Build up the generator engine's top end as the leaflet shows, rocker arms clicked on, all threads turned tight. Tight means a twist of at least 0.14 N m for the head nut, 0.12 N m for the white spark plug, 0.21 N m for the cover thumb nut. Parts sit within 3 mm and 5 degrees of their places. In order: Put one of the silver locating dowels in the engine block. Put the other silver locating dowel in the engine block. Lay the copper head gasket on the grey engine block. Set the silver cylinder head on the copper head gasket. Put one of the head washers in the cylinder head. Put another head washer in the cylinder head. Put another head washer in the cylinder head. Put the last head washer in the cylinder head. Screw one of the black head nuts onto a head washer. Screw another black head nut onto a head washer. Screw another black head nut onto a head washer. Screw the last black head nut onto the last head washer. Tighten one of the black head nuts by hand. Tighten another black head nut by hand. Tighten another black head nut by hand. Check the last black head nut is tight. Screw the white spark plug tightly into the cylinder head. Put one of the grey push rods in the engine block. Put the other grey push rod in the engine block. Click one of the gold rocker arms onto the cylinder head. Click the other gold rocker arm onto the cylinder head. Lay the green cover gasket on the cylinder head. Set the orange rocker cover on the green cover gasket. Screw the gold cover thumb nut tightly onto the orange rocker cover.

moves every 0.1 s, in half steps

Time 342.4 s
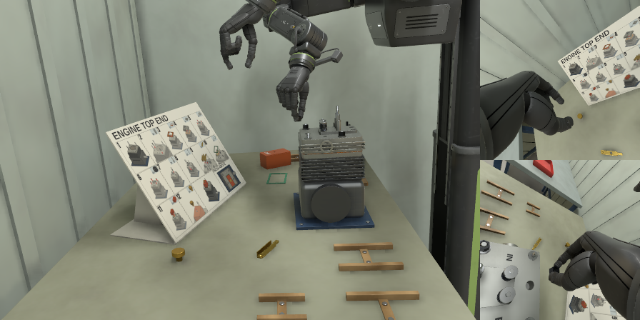C516 R533547502500600501441501419003t513529604i513550605m505538553r491536547l482535543e531481589 L501512474500600500600500491014t512479604i513441606m505463562r492467555l482467550e567472409

R527498441e501524444
R516498471498498499500
R507498490
hold
hold
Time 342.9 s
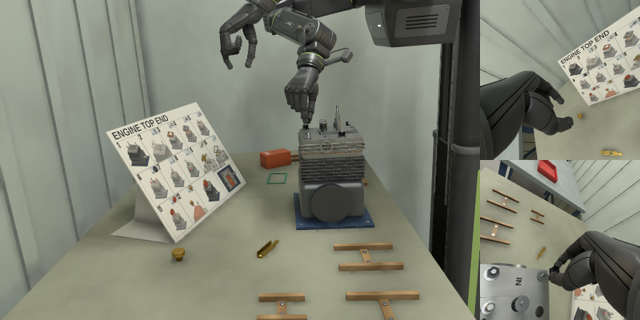C516 R537547492500600500443500418003t513529604i513550605m505538553r491536547l482535543e532484583 L501512474500600500600500490014t512479604i513441606m505463562r492467555l482467550e567472409

hold
hold
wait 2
R503500505
hold
hold
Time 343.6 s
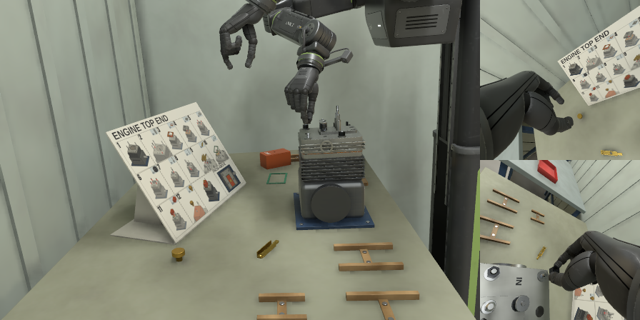C516 R537547492500600500443500418003t513529604i513550605m505538553r491536547l482535543e532484583 L501512474500600500600500490014t512479604i513441606m505463562r492467555l482467550e567472409

hold
R503508503
R503518503
R501524502
R501526502
R501522502
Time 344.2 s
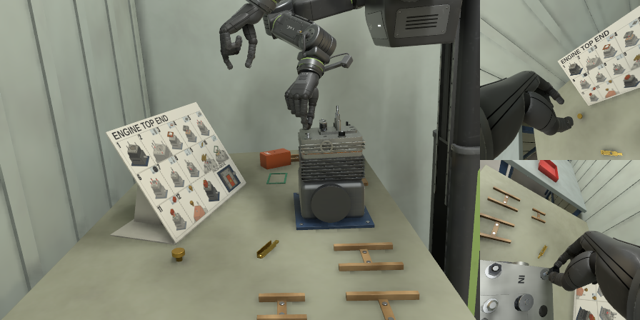C516 R537551492500600500443500418003t513529604i513550605m505538553r491536547l482535543e532486583 L501512474500600500600500491014t512479604i513441606m505463562r492467555l482467550e567472409

R504520501e506528502
R502516501e507532504
R501514502499502502500e509534507
R501510502e507526506
hold
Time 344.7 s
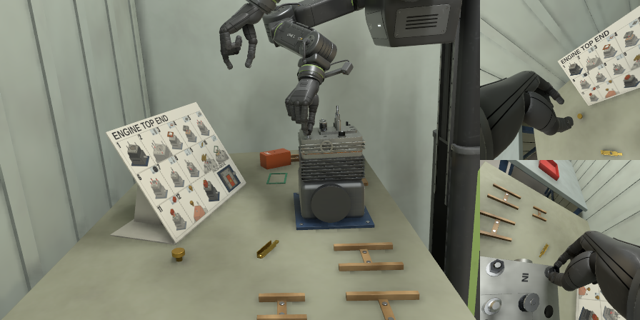C516 R537554492500600500443500418003t513529604i513550605m505538553r491536547l482535543e533492584 L501512474500600500600500490014t512479604i513441606m505463562r492467555l482467550e567472409

hold
hold
hold
Rt500504499i501495499
Rt499500500i500499500
Rt500499500i500501500
